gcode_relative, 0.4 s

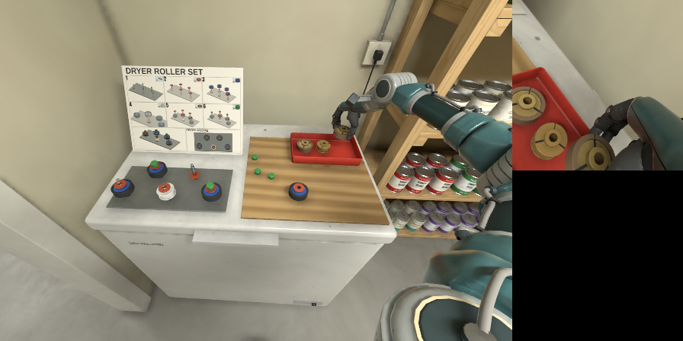R 548 -583 109, 0 1 -100, 99 -14 0, 52, tips 15 10 125, 24 77 126, 6 77 125, -10 43 56, -22 42 51. Base. Head -26 46. Camera 124 -42 553, 62 -31 -72, -45 -90 0

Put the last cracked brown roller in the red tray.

G91 G1 X-2.4 Y-14.4 Z-29.9 A0.0 B0.0 C0.0 S36.9
